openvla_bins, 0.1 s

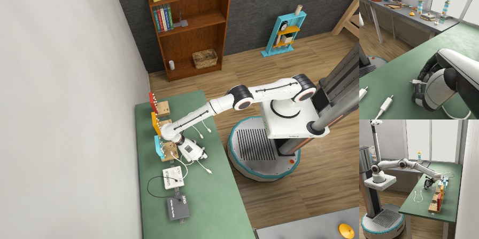R 148 202 1073, 46 23 86, 56 68 -48, 0, tips 25 50 154, 26 80 156, 9 63 93, -14 58 84, -30 58 75. Base. Camera 1818, -12 -50 -86

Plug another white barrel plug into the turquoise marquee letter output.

127 126 124 128 128 128 0 128 129 128 128 127 128 128 128 127 128 128 126 128 128 127 128 128 128
